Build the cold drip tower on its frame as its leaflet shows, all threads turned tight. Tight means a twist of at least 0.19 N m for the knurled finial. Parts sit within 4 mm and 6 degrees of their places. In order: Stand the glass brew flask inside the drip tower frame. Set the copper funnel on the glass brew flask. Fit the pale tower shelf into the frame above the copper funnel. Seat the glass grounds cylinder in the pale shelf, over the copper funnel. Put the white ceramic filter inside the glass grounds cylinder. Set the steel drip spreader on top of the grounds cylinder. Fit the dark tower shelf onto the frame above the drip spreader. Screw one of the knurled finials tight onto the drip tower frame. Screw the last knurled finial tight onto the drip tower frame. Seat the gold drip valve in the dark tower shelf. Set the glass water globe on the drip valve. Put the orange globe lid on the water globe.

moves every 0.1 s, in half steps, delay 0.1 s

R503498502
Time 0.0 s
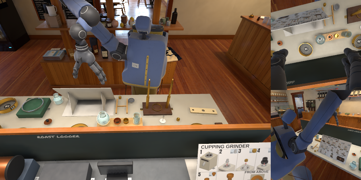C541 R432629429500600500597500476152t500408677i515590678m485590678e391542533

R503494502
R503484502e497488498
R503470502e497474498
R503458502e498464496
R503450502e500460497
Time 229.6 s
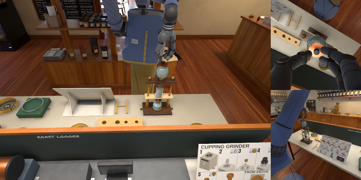C541 R545613468500600500589500545026t500475677i515524678m485523678e452514533

R486492597i500510500e448486525
R483508601e441496515
R483510601
R488510597
R493508587
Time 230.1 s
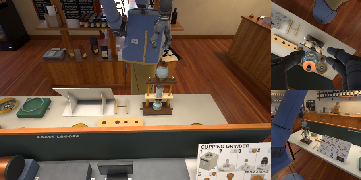C541 R541609493500600499589500545059t500459677i515540678m485540678e439508542

R496506565502500501500
R497504542e484500506
R500502522
hold
hold
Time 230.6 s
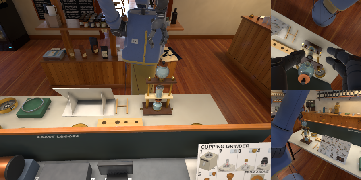C541 R538611509500600499589501545059t500458677i515540678m485540678e433507544

hold
hold
hold
R505498503
R506498502
R506498502
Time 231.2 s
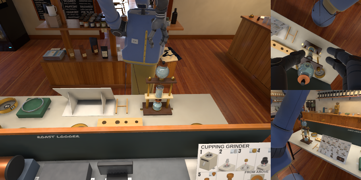C541 R538611509500600500589500545059t500458677i515540678m485540678e433508544

hold
hold
hold
hold
hold
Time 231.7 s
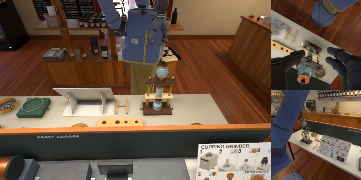C541 R539611509500600500589500545059t500458677i515540678m485540678e433508544

hold
hold
hold
hold
hold
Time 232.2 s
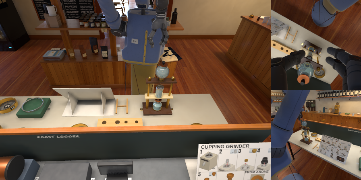C541 R539611509500600500589500545059t500458677i515540678m485540678e433508544

done
